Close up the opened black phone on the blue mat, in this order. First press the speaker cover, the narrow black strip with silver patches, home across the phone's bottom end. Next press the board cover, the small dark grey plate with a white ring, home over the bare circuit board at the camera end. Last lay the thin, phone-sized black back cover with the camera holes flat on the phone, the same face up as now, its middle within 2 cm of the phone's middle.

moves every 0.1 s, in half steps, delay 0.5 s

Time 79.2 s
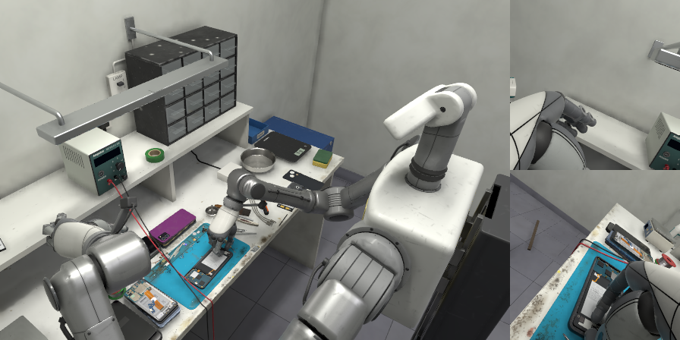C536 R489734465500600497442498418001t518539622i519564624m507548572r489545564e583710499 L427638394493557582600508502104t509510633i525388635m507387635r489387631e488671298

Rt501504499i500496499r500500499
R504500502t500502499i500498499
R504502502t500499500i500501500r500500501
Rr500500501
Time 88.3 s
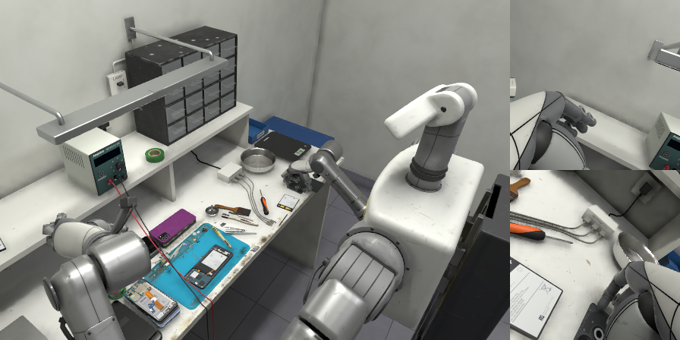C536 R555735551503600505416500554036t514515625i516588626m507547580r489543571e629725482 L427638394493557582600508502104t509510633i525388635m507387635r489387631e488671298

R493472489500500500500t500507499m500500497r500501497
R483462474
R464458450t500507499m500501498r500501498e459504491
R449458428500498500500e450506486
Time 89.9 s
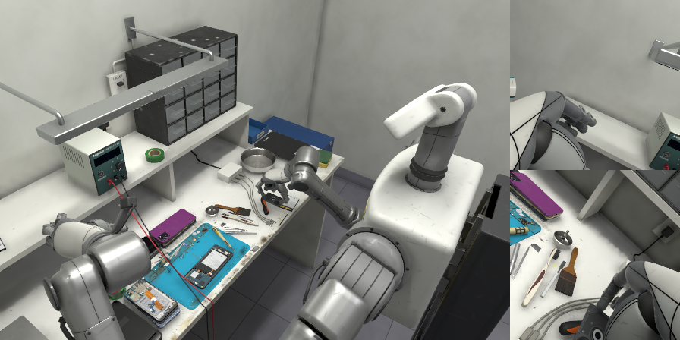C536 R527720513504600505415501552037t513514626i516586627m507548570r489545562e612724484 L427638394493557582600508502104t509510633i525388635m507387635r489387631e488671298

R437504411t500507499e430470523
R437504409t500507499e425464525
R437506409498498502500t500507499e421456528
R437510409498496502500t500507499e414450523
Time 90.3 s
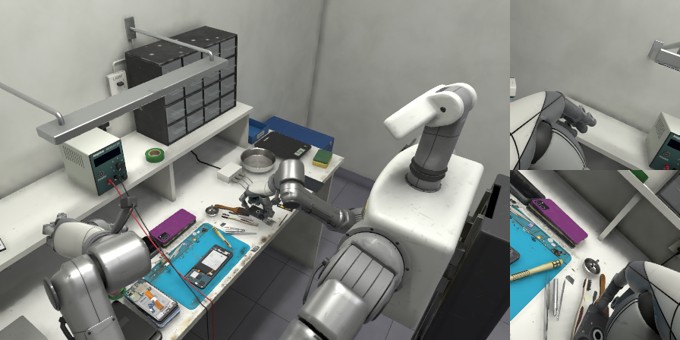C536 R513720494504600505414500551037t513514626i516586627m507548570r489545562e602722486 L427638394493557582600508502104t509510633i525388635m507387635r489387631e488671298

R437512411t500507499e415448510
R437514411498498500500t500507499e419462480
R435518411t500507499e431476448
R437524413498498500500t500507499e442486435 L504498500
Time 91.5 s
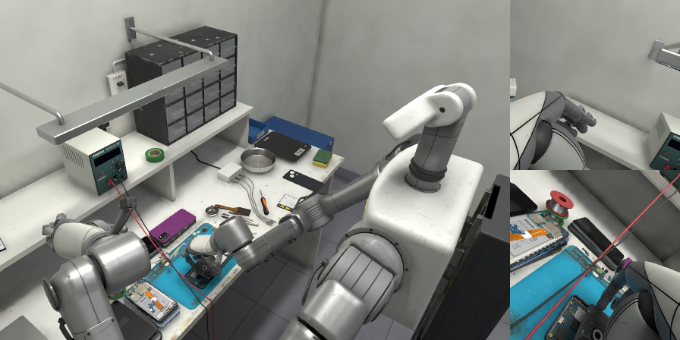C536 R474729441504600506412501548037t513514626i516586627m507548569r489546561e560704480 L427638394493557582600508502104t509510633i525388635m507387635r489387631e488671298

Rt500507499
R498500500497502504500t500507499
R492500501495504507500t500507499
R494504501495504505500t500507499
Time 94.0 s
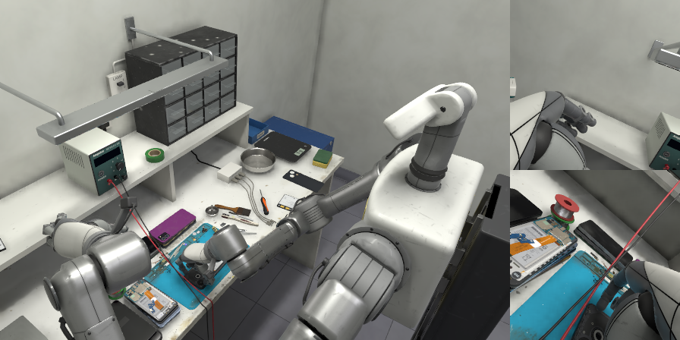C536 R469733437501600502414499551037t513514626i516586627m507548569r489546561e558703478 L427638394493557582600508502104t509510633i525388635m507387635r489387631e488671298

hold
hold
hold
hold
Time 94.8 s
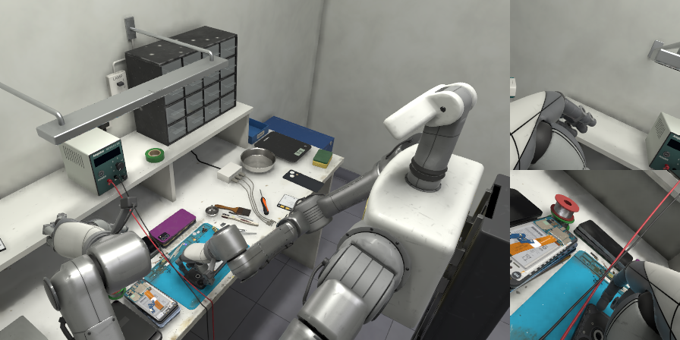C536 R469733437501600502414499551037t513514626i516586627m507548569r489546561e558703478 L427638394493557582600508502104t509510633i525388635m507387635r489387631e488671298

hold
hold
hold
hold
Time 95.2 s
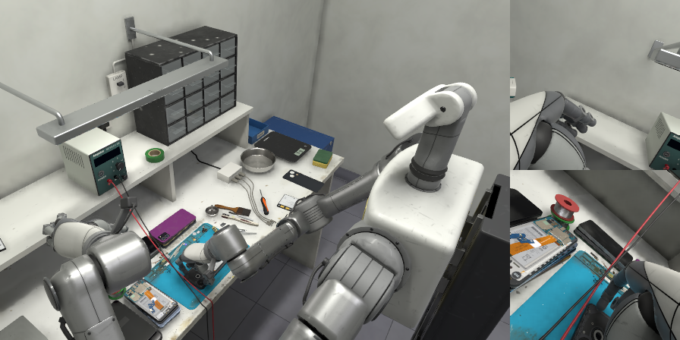C536 R469733437501600502414499551037t513514626i516586627m507548569r489546561e558703478 L427638394493557582600508502104t509510633i525388635m507387635r489387631e488671298

R500502498
hold
hold
hold
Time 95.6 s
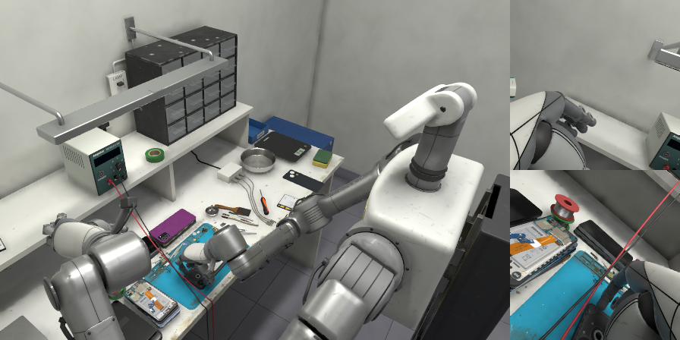C536 R469733437501600502414499551037t513514626i516586627m507548569r489546561e558703478 L427638394493557582600508502104t509510633i525388635m507387635r489387631e488671298

R502500498t500504500i500497500
Rt500501500i500501500
R502498500t500499501i500501501
R502498500
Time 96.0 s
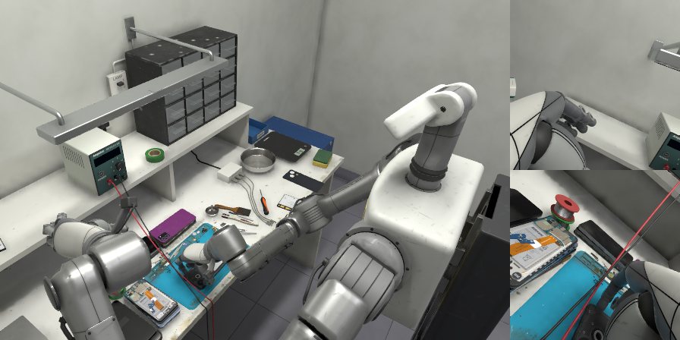C536 R469733437501600502414499551037t513514626i516586627m507548569r489546561e558703478 L427638394493557582600508502104t509510633i525388635m507387635r489387631e488671298

R502494500i500502502
R502492500t499498502
Ri500502502m500500501
Rt500499501m500499505r500498505
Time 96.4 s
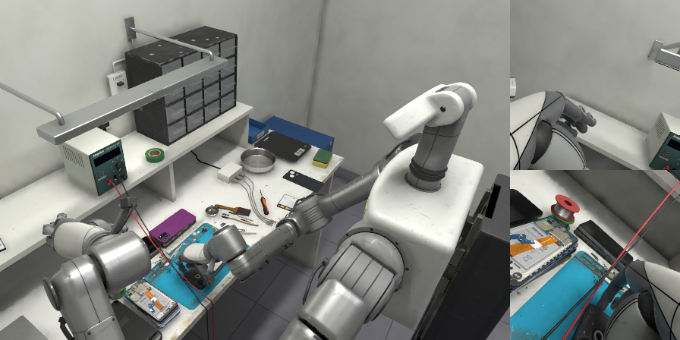C536 R469733437501600502414499551037t513514626i516586627m507548569r489546561e558703478 L427638394493557582600508502104t509510633i525388635m507387635r489387631e488671298

Rt500501500m500500507r500498507
Rm500500507r500498507
Rm500500506r500500505
R502500502r500500503
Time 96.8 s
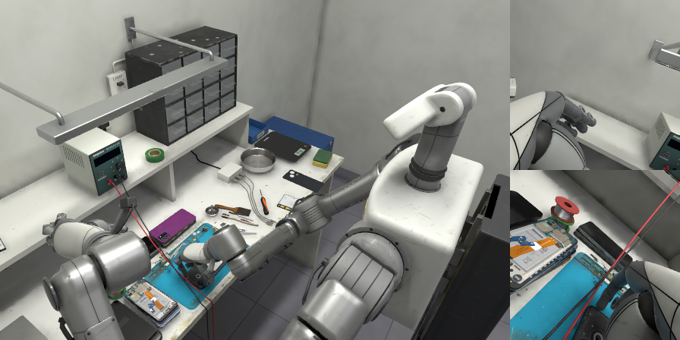C536 R469732437501600503414499551040t513512628i516588629m507548569r489546561e558703478 L427638394493557582600508502104t509510633i525388635m507387635r489387631e488671298

R502504502r500500502
R502506500
R502506500
hold
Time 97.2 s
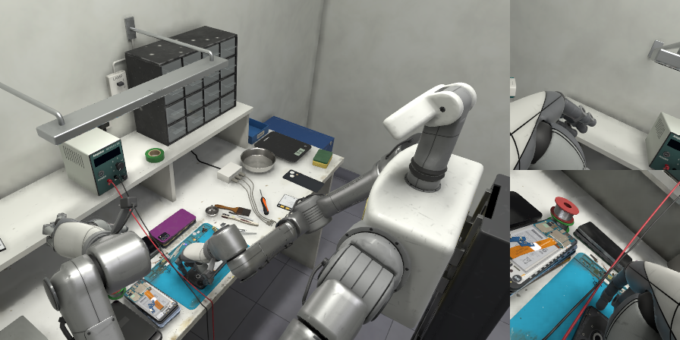C536 R469732437500600503414499551039t513513628i516589630m507547576r489544568e558703478 L427638394493557582600508502104t509510633i525388635m507387635r489387631e488671298

R502506502
hold
hold
Rt501503497i500497497
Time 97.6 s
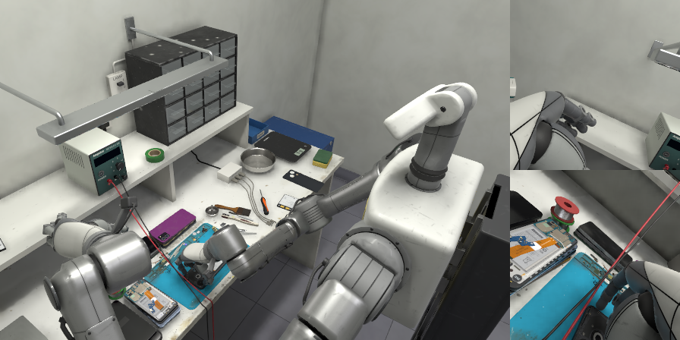C536 R469732437501600502414499551039t513513628i516589630m507547580r489543571e558703478 L427638394493557582600508502104t509510633i525388635m507387635r489387631e488671298

Rt501505495i500495495
Ri500495495
Rt501503497i501500501
Rt500500502i501497500
Rt499503503i501493500m500500498r500500498
R502498500t500503503i501492498m500500496r500500497
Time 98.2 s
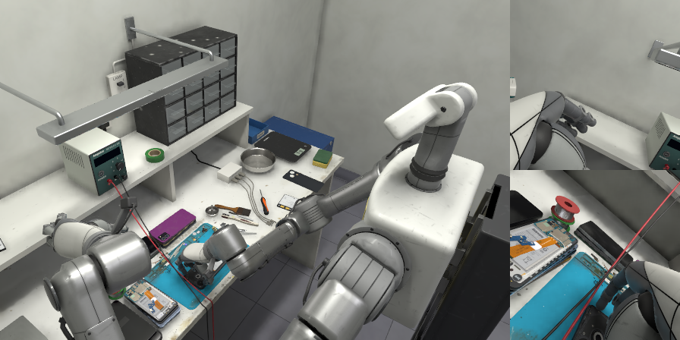C536 R469732437501600502414500550038t513513628i516589630m507547580r489543571e558703478 L427638394493557582600508502104t509510633i525388635m507387635r489387631e488671298

Rt500505501r500500497
Ri501494498m500500497r500500497
Rt500505499m500500497r500500497
Rt500505499m500500497r500500497
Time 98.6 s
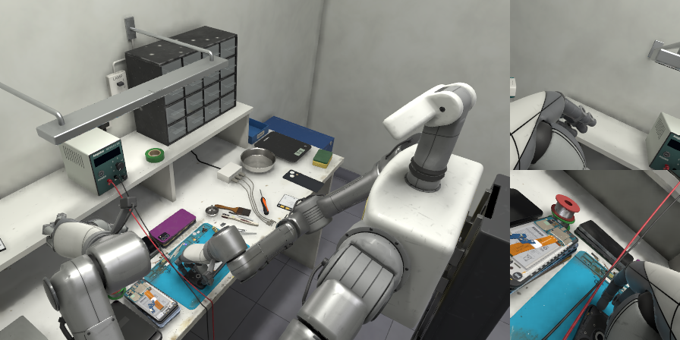C536 R469733437500600503414499551034t514517623i516587627m507547580r489543571e558703478 L427638394493557582600508502104t509510633i525388635m507387635r489387631e488671298

hold
Rt500505500i500494499m500500497r500501497
R502500500500496500500
R502500498500488500500
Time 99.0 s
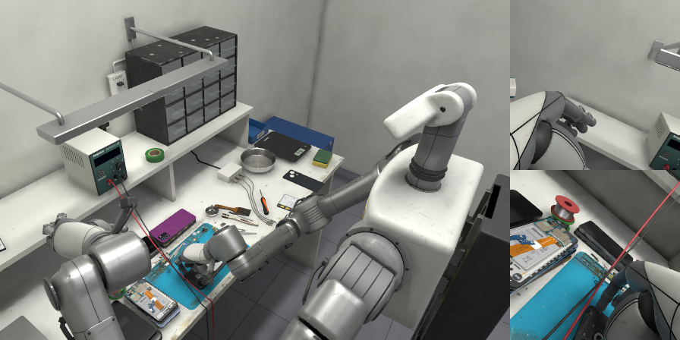C536 R469733437500600503414499551033t514517626i517585626m507547576r489543568e558703478 L427638394493557582600508502104t509510633i525388635m507387635r489387631e488671298

R502500496500488502500m500501498r500501499
hold
R502500498500498500500
hold
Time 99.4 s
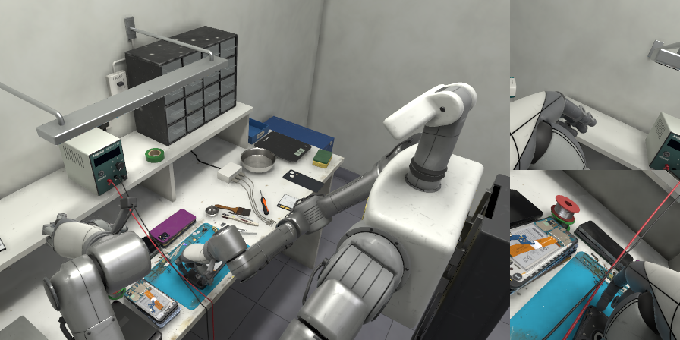C536 R469733437501600503414499551033t514517625i517585625m507547573r489544565e558703478 L427638394493557582600508502104t509510633i525388635m507387635r489387631e488671298

R502500500
R502500500500498502500
R502500498500496502500
hold
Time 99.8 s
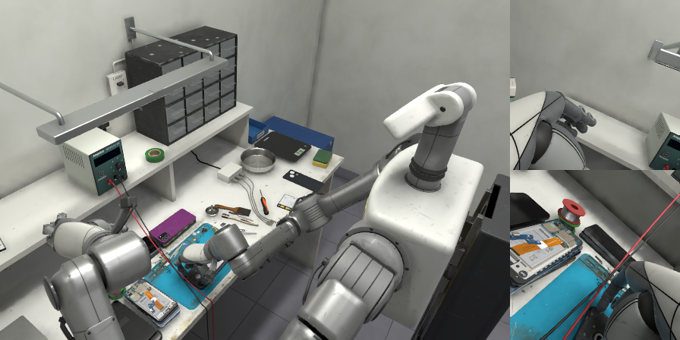C536 R469733436500600503411499545033t514516626i516585625m507548570r489545562e558703479 L427638394493557582600508502104t509510633i525388635m507387635r489387631e488671298

R502502498500498500500
hold
hold
R502500498t500504499i501496499
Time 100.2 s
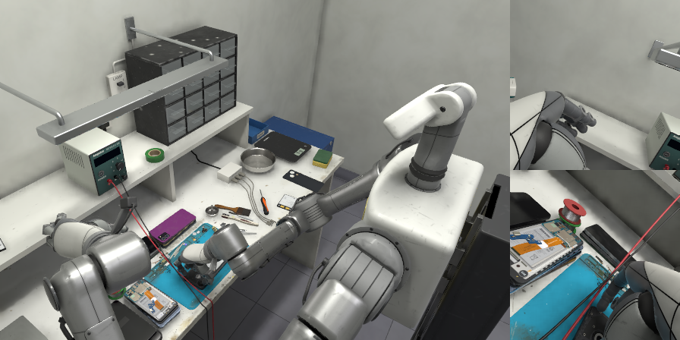C536 R469733436500600503410499545034t514516626i516584625m507548569r489545562e558703479 L427638394493557582600508502104t509510633i525388635m507387635r489387631e488671298

R502498498t500501500i500499500
Rt500500501i500500501
Rt500499501i500501501
R502494500t500498502i500502502
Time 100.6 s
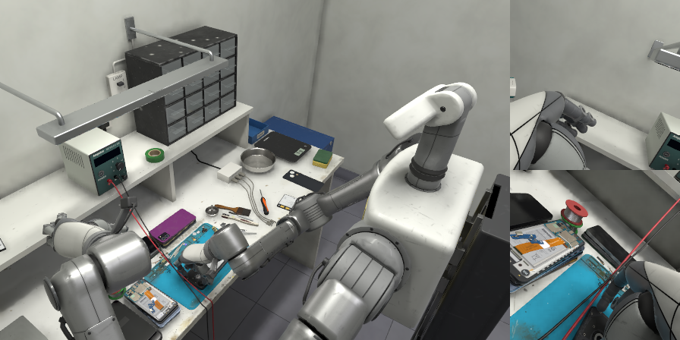C536 R469733436500600503410499543034t514516626i516584625m507548569r489545562e558702480 L427638394493557582600508502104t509510633i525388635m507387635r489387631e488671298

R502492502t500499501
R502492502t500499501
Rt500499500i500501501m500499505r500499504
Rm500499507r500499506
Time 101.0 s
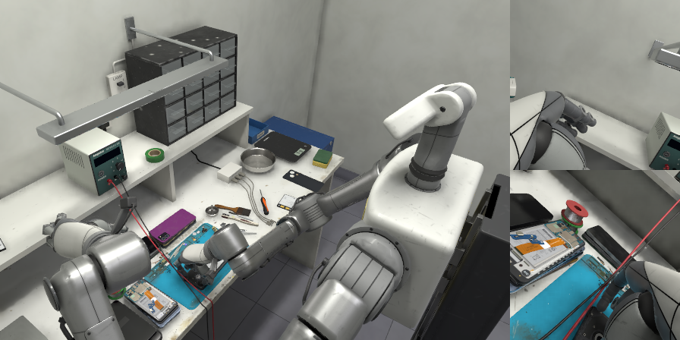C536 R469733436500600503410499543034t514516626i516585626m507548569r489545562e558702479 L427638394493557582600508502104t509510633i525388635m507387635r489387631e488671298

Rm500499508r500499506
R504498502498500502500t501502497i501498498m500500507r500499506
R507496505493504505500t502506495i501495495
R511496511485508508500t502509495i501492495
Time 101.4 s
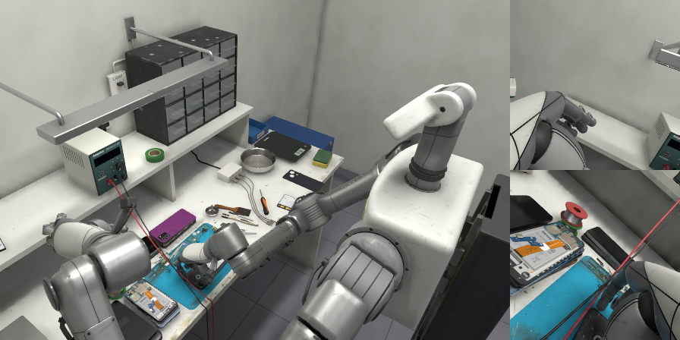C536 R469732436500600503410499543036t513515627i516587628m507548569r489545562e558702480 L427638394493557582600508502104t509510633i525388635m507387635r489387631e488671298

R514498514481510510500t502509497i501490497
R516502514483510510500i501490500
R511502509489506507500t501504500
R504502503t500503500i500496500e505502507
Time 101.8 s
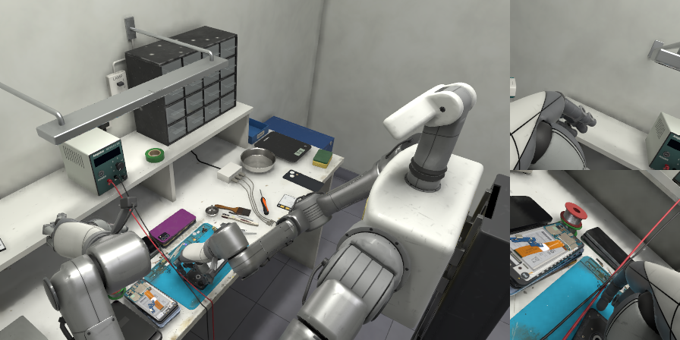C536 R469732436500600502410499543036t513515627i516587628m507547578r489544569e558702480 L427638394493557582600508502104t509510633i525388635m507387635r489387631e488671298

Rt500504500i500496500
R502502500i500497500
R502504500t500504500
R502504500i500497499m500500499
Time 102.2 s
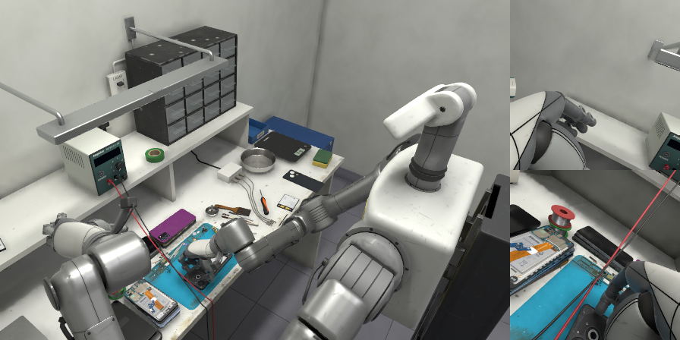C536 R470732438494600492412499548022t515524622i517577623m507547580r489543571e565707482 L427638394493557582600508502104t509510633i525388635m507387635r489387631e488671298

R504504502t500501500i500500499m499500500
R504506502t500501500i500501500
R502512502i500501500
R502516500
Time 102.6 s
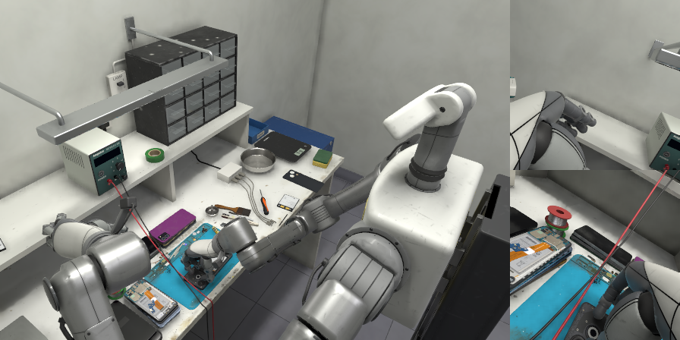C536 R471732438492599489413498550014t516528622i518570624m507547580r489543571e566707483 L427638394493557582600508502104t509510633i525388635m507387635r489387631e488671298

R502522500t500502500i500498500
R502526500t500505500i500495499m500500498r500500498
R502528500t500508500i501492498m501500496r500500497
Rt500509499i501491497r500500497
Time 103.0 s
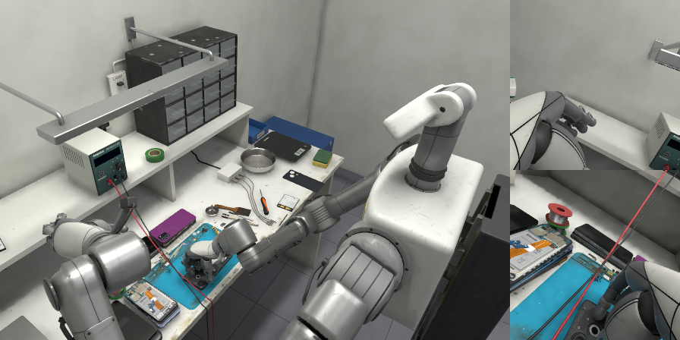C536 R471734438492599489413498550011t516531622i518569623m507547580r489543571e566708483 L427638394493557582600508502104t509510633i525388635m507387635r489387631e488671298

Rt500509500i501493498m500500497r500500497
R500524502t500508501m500500497r500500497
Rt500508501m500500497r500500497
Rt500508501m500500497r500500497
